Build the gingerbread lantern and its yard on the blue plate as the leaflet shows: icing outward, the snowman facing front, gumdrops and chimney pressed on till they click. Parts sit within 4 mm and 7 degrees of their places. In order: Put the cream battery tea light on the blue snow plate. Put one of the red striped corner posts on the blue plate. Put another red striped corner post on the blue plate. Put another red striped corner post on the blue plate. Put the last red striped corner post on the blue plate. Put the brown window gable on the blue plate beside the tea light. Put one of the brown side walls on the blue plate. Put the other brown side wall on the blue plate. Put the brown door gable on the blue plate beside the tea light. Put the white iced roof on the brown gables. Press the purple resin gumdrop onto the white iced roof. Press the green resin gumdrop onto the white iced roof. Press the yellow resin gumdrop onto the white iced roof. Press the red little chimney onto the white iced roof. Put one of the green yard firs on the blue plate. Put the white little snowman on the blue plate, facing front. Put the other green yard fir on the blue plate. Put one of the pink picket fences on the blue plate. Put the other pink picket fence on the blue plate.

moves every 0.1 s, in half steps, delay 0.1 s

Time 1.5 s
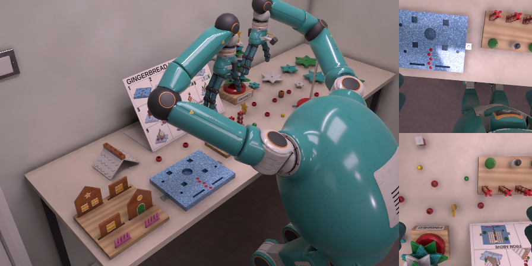C535 R555665598501600500431501428126t500425646i512574647m488574647e615642624 L519660524500600500569501573126t500575645i512426647m488426647e476637475

hold
B500499501
B499497502
B499494504
B498490506
B497486508
B497483510
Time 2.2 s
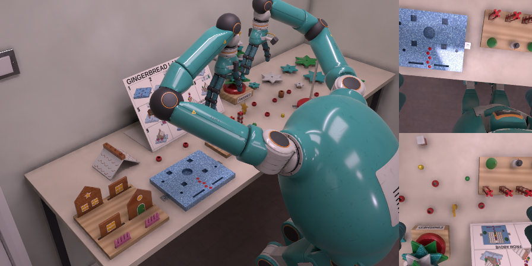C535 R556665599501600501432501427126t500425646i512574647m488574647e616642627 L521660524500600500568500574126t500575645i512426647m488426647e480637475

B496480512
B496478514
B495475515
B495473516
B494470518
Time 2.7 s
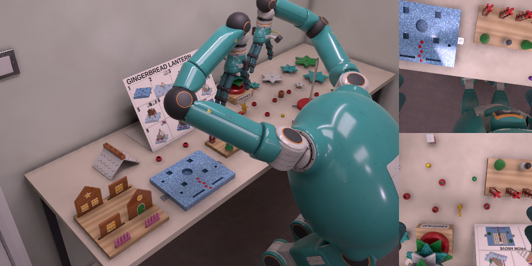C535 R561665604501600501436501424126t500425646i512574647m488574647e619642635 L529660527500600500564500577126t500575645i512426647m488426647e491637476

B494468520
B494466521
B494464522
B493462523
B493462523
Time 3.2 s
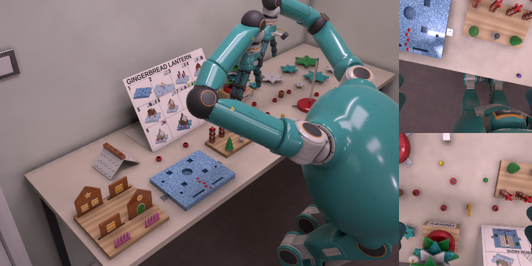C535 R567665611501600501442501419126t500425646i512574647m488574647e623642647 L541660532500600500558500582126t500575645i512426647m488426647e508637478

B493461523
B493460524
B492460525
B492460525
B493460524
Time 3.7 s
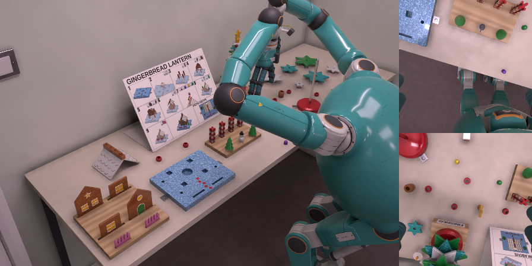C535 R574665620501600501449501414126t500425646i512574647m488574647e626642660 L556660539500600500550500587126t500575645i512426647m488426647e527637482

B493461523
B493462523
B493463522
B493464522
B494466521
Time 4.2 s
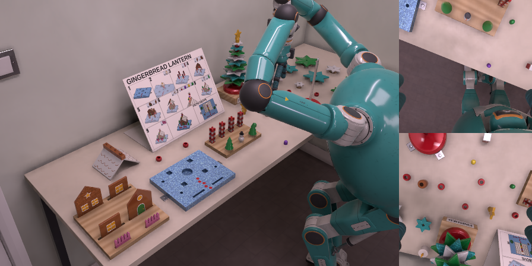C535 R579665629500600501457501410126t500425646i512574647m488574647e628642674 L568660547500600500543500591126t500575645i512426647m488426647e545637488

B494468520
B495470518
B495472517
B495475515
B495478514
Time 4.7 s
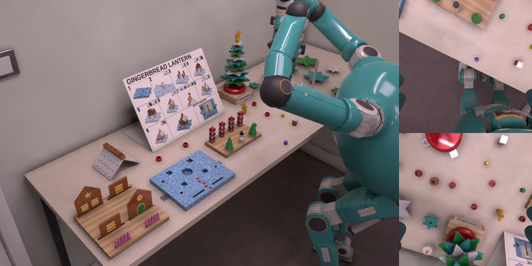C535 R583665637500600501463501407126t500425646i512574647m488574647e629642685 L578660554500600499536501593126t500575645i512426647m488426647e558637494

B496481512
B497484510
B498487508
B498489506
B499493504
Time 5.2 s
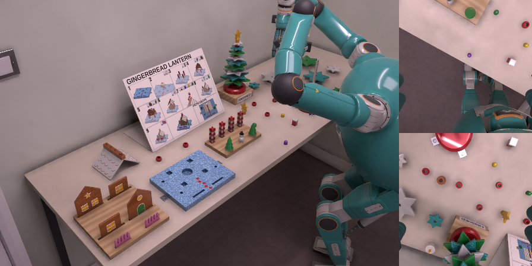C535 R585665641500600501467501406126t500425646i512574647m488574647e629642689 L583660558500600499533501595126t500575645i512426647m488426647e564637496

B499497502
hold
hold
hold
hold
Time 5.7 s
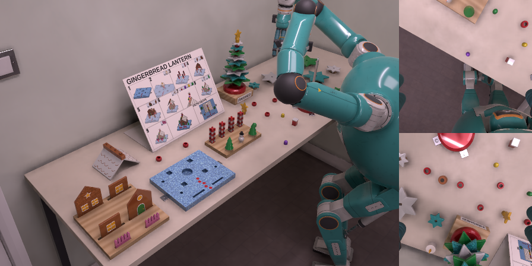C535 R585665642500600501467501405126t500425646i512574647m488574647e629642691 L584660559500600500532501595126t500575645i512426647m488426647e565637497

R495504524500502500500t500505500i500495500m500495500e514498509 Lt500495500i500505500m500505500
R489506547500504500500t500512500i500488500m500488500e530492516 Lt500488500i500512500m500512500
R486508570500506500500t500511500i500489500m500489500e543488522 Lt500488500i500512500m500512500
R483510583500506500500t500510499i500490499m500490499e549484520 Lt500490500i500511500m500511500
R477510588500506500500t500507499i500489499m500489499e546480515 Lt500493500i500511500m500511500
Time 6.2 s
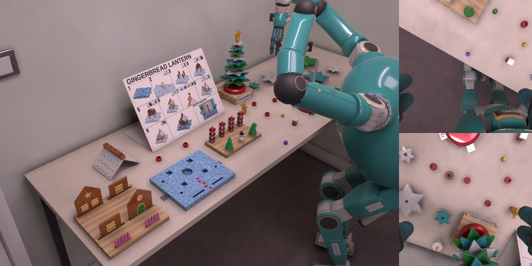C535 R583667653501600500464501407108t500437646i512562647m488562647e637639695 L584660559500600499532501595108t500563646i512438647m488438647e565637497

R474512589500508502500t500506500i500489500m500489500e533488512 Lt500495500i500511500m500511500
R465512587500508502500t500506500i500488500m500488500e514500507 Lt500495500i500511500m500511500
R454514583500508500500t500506500i500487500m500487500 Lt500494500i500511500m500511500
R442514575500508500500t500507500i500488500m500488500 Lt500492500i500511500m500511500
R434514565502508502500t500508500i500488500m500488500 Lt500491500i500511500m500511500
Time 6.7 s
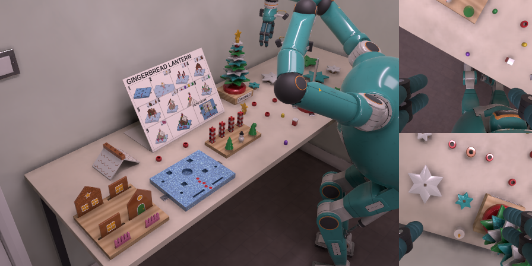C535 R574670676501600499458500409080t500447645i512544646m488544646e638640695 L584660559500600499532501595082t500554646i512455647m488455647e565637497

R425512554502508502500t500509500i500495500m500495500 Lt500491500i500512500m500512500
R420514547502508502500t500509500i500495500m500495500 Lt500491500i500512500m500512500
R417522542500508502500t500509500i500496500m500496500 Lt500492500i500512500m500512500
R421530535500506502500t500510500 Lt500492500i500513500m500513500
R432542526502506500500t500508499i500493499m500493499 Lt500489500i500513500m500513500
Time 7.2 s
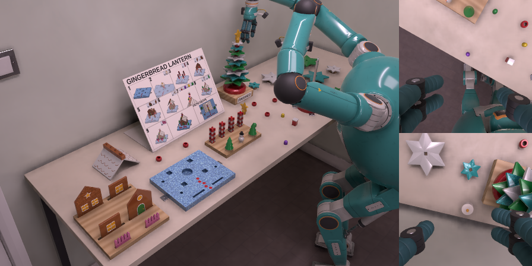C535 R554675690500600499451499413058t500460646i512534647m488534647e621643685 L584660559500600499532501595052t500541646i512472647m488472647e565637497

R445550520t500502500i500499500m500499500 Lt500488500i500506500m500506500
R462560512502502502500t500506499i500496499m500496499e471524479 Lt500487499i500506499m500506499
R477566507500502502500t500501500i500502500m500502500e495528503 Lt500486499
R489570504e504530518 Lt500496499i500504499m500504499
R496570501 Lt500488496i500511497m500511497
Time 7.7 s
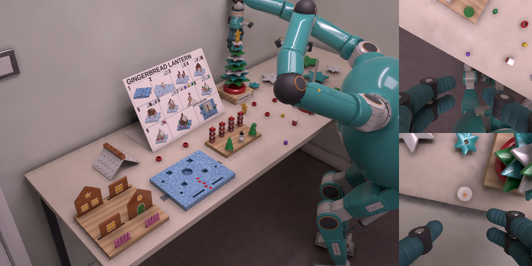C535 R543690694501600500449500414047t500467645i512531646m488531646e614650680 L584660559500600499532501595022t500522645i512483646m488483646e565637497

R500572498 Lt500497500i500500501m500500501
R500572498 Lt500490497i500506498m500506498
R500570500 Lt500501502i500495501m500495501
R500568500
R500558500 Lt500503502
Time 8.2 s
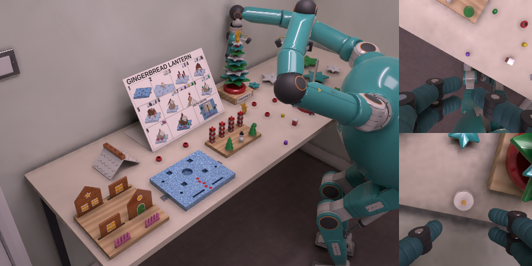C535 R543709694500600500449500414049t500466645i512533646m488533646e616659686 L584660559500600499532501595011t500516644i512487645m488487645e565637497

R500546500 Li500498501m500498501
R500526500
R500510500
hold
hold
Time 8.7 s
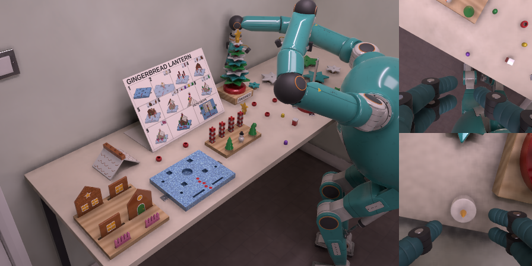C535 R543717694500600500449500414049t500466645i512533646m488533646e617662687 L584660559500600499532501595017t500517645i512483647m488483647e565637497

R503514504
R506530507
R505538505
R502538502
R500534500
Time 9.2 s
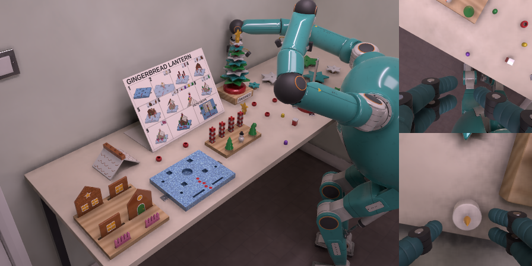C535 R543724695500600500449500414049t500466645i512533646m488533646e618665689 L584660559500600499532501595017t500517645i512483647m488483647e565637497

R500530500
R500518500
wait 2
Rt500503500i500497500m500497500
Rt500504500i500496500m500496500
Rt500504500
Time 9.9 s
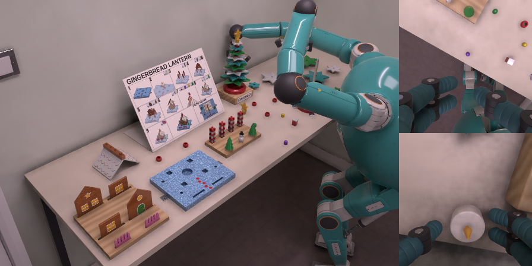C535 R543728695500600500449500414049t500467645i512532646m488532646e618668689 L584660559500600499532501595017t500517645i512483647m488483647e565637497

Rt500504500i500496500m500496500
Rt500504500i500496500m500496500
Rt500504500i500496500m500496500
Rt500504500i500496500m500496500
Rt500504500i500496500m500496500
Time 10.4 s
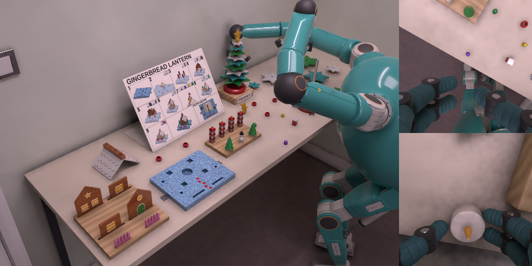C535 R543728695500600500449500414035t500473645i512526646m488526646e618668689 L584660559500600499532501595017t500517645i512483647m488483647e565637497

Rt500504500i500496500m500496500
Rt500500501i500501500m500501500
Rt500503499i500498500m500498500
Rt500507498i500495499m500495499
Rt500510497i500493498m500493498
hold
Rt500510497i500492498m500492498
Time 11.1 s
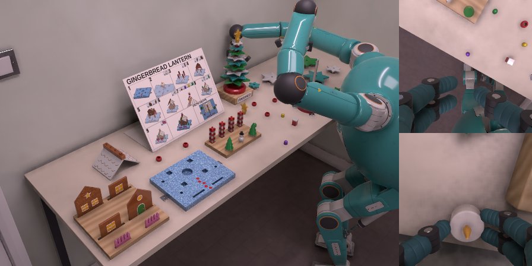C535 R543728695500600500449500414030t500476645i512523646m488523646e618668689 L584660559500600499532501595017t500517645i512483647m488483647e565637497

hold
hold
R502474498
R505446497
R520420496e523456514
R537412490e537446521
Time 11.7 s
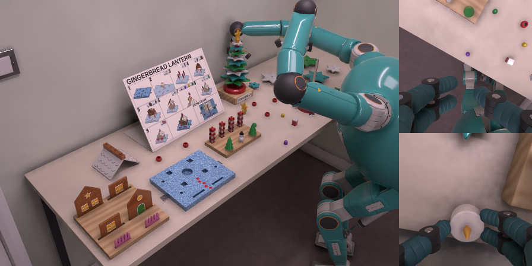C535 R544721695500600500449500414030t500476645i512523646m488523646e620663690 L584660559500600499532501595017t500517645i512483647m488483647e565637497

R558414484e556452533
R572424481e569464539
R581434479e573470538
R585436476e572470532
R585438476e571470526
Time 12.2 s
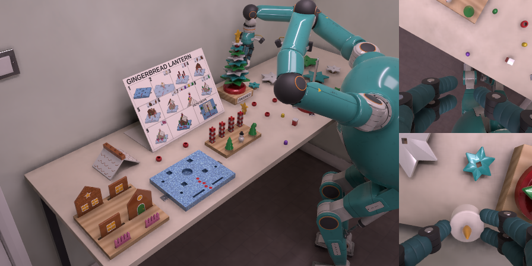C535 R562700690500600500449500414030t500476645i512523646m488523646e637652700 L584660559500600499532500595017t500517645i512483647m488483647e565637497

R581442477
R570452481
R550464486
R527482492
hold
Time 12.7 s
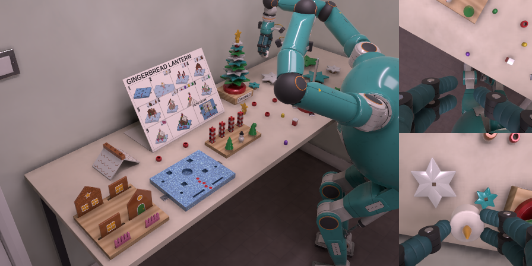C535 R580688685500600500449500414030t500476645i512523646m488523646e650648703 L584660559500600500532500595017t500517645i512483647m488483647e565637497

R500500500
hold
hold
B500501500
B500503499
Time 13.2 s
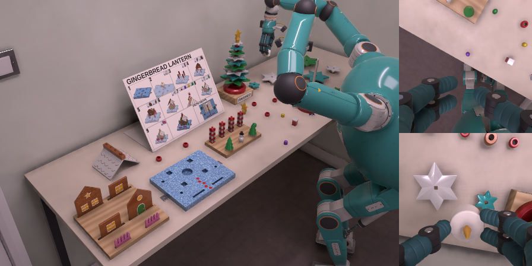C535 R580687685500600500449500414030t500476645i512523646m488523646e650648703 L584660559500600499532501595017t500517645i512483647m488483647e565637497

B501505498
B501507497
B502509497
B502511496
B502512496
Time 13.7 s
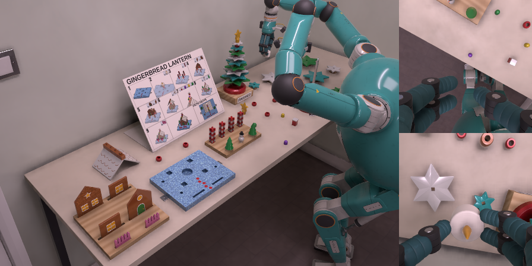C535 R579687682500600500448500415030t500476645i512523646m488523646e649648700 L582660556500600499533501594017t500517645i512483647m488483647e562637495

B502514495
B503516494
B503518493
B503520493
B504522493
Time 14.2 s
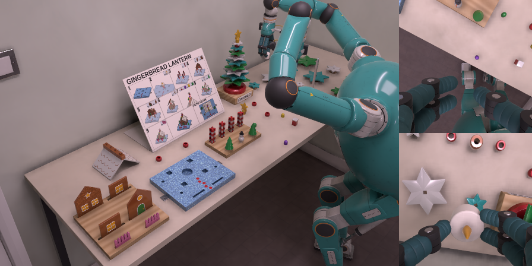C535 R577688677500600500446500416030t500476645i512523646m488523646e648648692 L577660550500600499535501594017t500517645i512483647m488483647e557637489

B504523492
B504525491
B505526490
B505528490
B505529490
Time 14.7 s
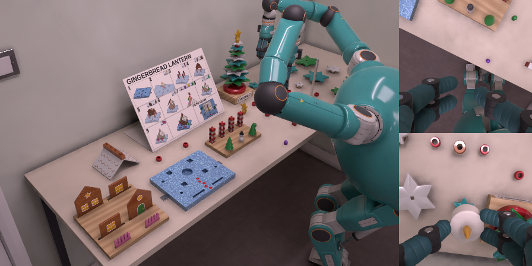C535 R574687668500600500443500418030t500476645i512523646m488523646e645648681 L570660542500600499538501592017t500517645i512483647m488483647e547637481

B505531489
B506532488
B506533488
B506534488
B506535488
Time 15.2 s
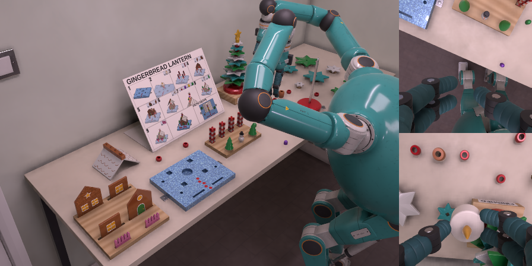C535 R571687658500600500440500420030t500476645i512523646m488523646e642648670 L561660532500600499542501591017t500517645i512483647m488483647e538637474

B507536487
B507537486
B507538486
B507539486
B507539486
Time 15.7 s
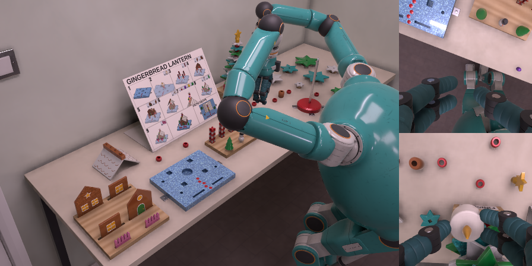C535 R565687645500600500436500423030t500476645i512523646m488523646e636648651 L548660519500600499547501588017t500517645i512483647m488483647e520637461

B507540486
B507541485
B507541485
B507541485
B507541486
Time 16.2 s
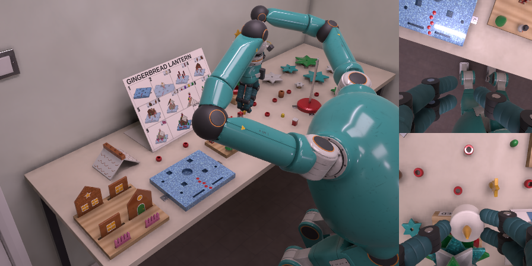C535 R558687631500600500431500427030t500476645i512523646m488523646e630648634 L535660507500600499552501586017t500517645i512483647m488483647e503637451

B507541485
B508541485
B508541485
B507540486
B507540486
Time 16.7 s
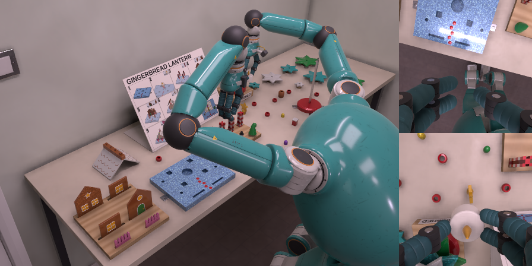C535 R550687618500600500428500431030t500476645i512523646m488523646e623648617 L520660496500600499556501583017t500517645i512483647m488483647e486637441

B507540485
B507540485
B507539486
B507538487
B507538487
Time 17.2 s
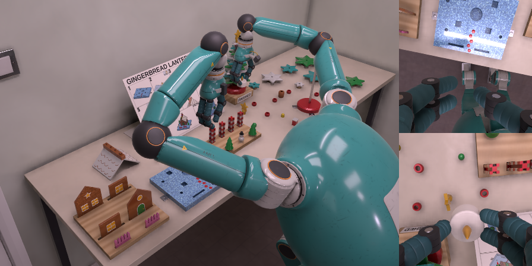C535 R543687606500600500424500435030t500476645i512523646m488523646e615648601 L506660485500600499561501580017t500517645i512483647m488483647e469637433

B506537487
B506536487
B506535487
B506534487
B506533488
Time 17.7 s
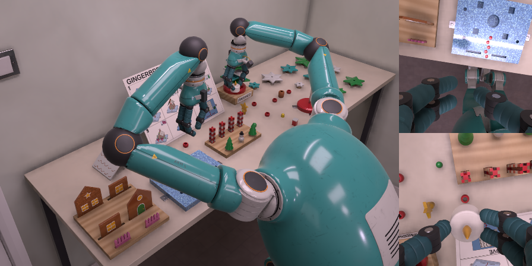C535 R535687596500600500421500439030t500476645i512523646m488523646e607648587 L493660477500600500564501577017t500517645i512483647m488483647e453637426

B506532489
B506530489
B505529489
B505527490
B504526491
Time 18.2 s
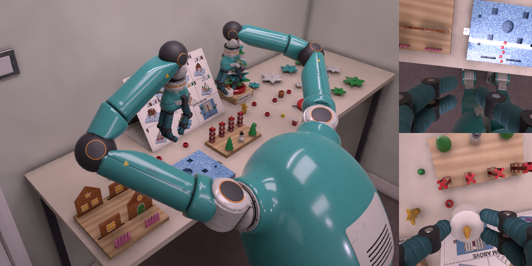C535 R528687587500600500418500442030t500476645i512523646m488523646e600648576 L481660470500600500567501574017t500517645i512483647m488483647e439637421

B504524492
B504523492
B504521492
B503519493
B503517494
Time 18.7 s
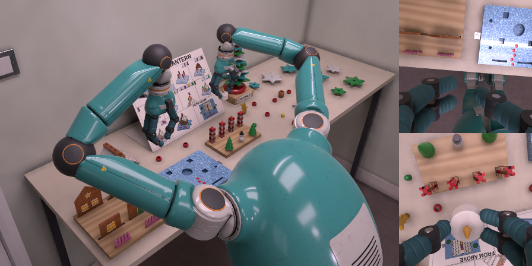C535 R523687581500600500417500445030t500476645i512523646m488523646e594648568 L472660466500600500570501572017t500517645i512483647m488483647e429637418

B503516494
B502514495
B502512496
B502510497
B501508497
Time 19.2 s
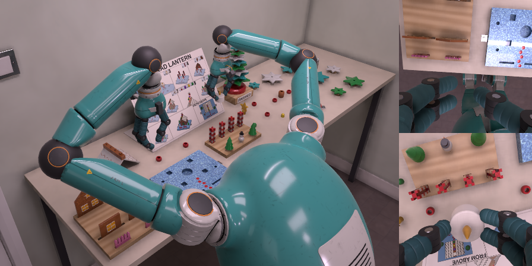C535 R520687577500600500416500446030t500476645i512523646m488523646e590648563 L467660463500600500571500571017t500517645i512483647m488483647e423637416

B501506497
B501504498
hold
hold
hold
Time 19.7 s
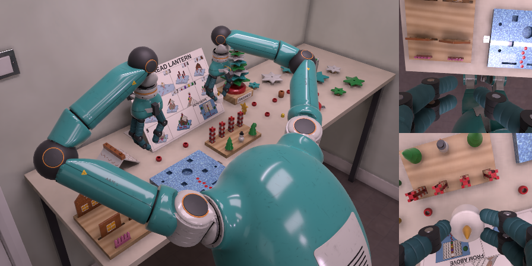C535 R519687577500600500416500446030t500476645i512523646m488523646e589648562 L466660462500600500571500570017t500517645i512483647m488483647e421637415

R491508477
R478520452
R467528429500502500500
R462532416
R461536410500502500500
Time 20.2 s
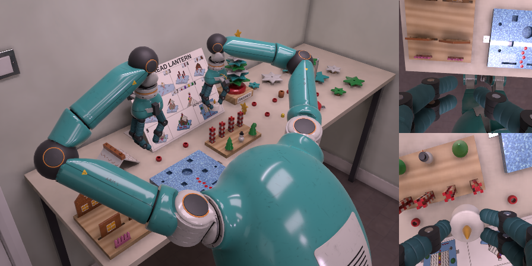C535 R513693563500600500415500447030t500476645i512523646m488523646e586649562 L466660462500600500571501570017t500517645i512483647m488483647e421637415

R459538408498502500500e458498503
R459536408498502500500
R459536408498502500500
R459536408498502500500
R459536410500504500500
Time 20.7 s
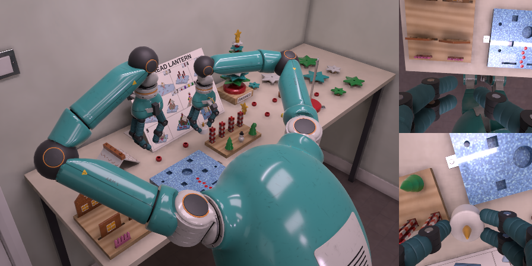C535 R502703539500600500414500449030t500476645i512523646m488523646e572649563 L466660462500600500571501570017t500517645i512483647m488483647e421637415

R459536410e427500491
R461536410498502500500
R462538414498502500500
R466542423
R477546448
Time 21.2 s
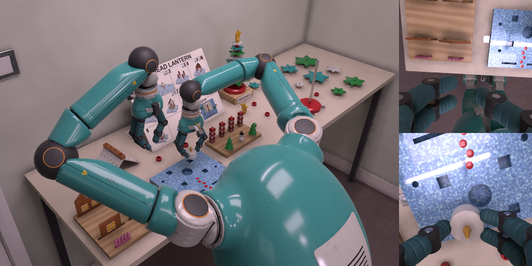C535 R491713516501600500413501451030t500476645i512523646m488523646e551652559 L466660462500600500571501570017t500517645i512483647m488483647e421637416

R489546476
R498530492
hold
R500500500
hold
hold
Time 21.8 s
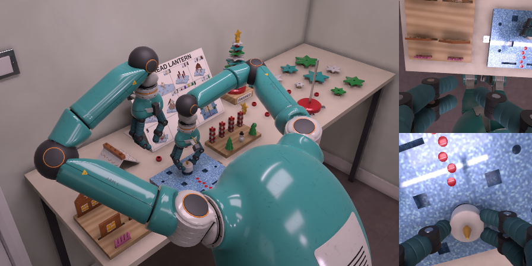C535 R490720512500600500413500451030t500476645i512523646m488523646e548655559 L466660462500600500571501570017t500517645i512483647m488483647e421637415

R499504504
R499506506498500500500
R499508506
R499508504
R498510502
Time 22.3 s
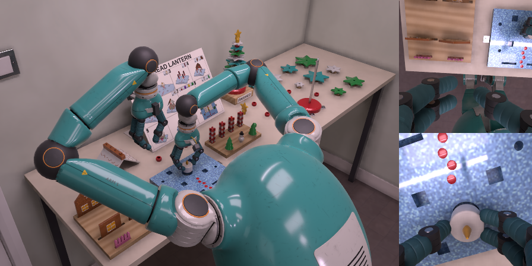C535 R490721514500600499413500451030t500476645i512523646m488523646e548656559 L466660462500600500571501570017t500517645i512483647m488483647e421637415

R498512500500502502500
R500512500
R500510500500500500500
R500510500
R500510500
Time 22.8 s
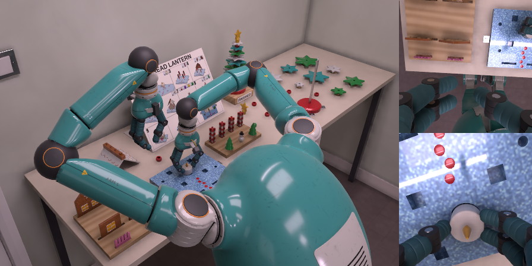C535 R489724514500600499413499451030t500476645i512523646m488523646e548658560 L466660462500600500571501570017t500517645i512483647m488483647e421637415

R500510500
R500510500e500498500
R500510500
R500510500
hold
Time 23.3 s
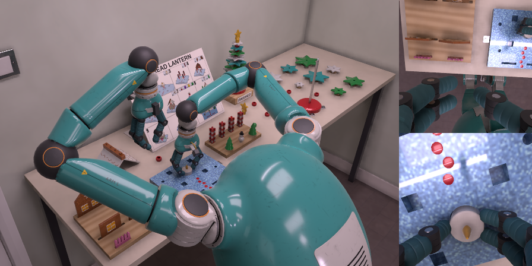C535 R489727514500600499413499451030t500477645i512523646m488523646e548658560 L466660462500600500571501570017t500517645i512483647m488483647e421637415

R500500500
hold
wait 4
Rt500507498i500494499m500495499
Rt500502500i500498500m500498500
Rt500499500i500501500m500501500
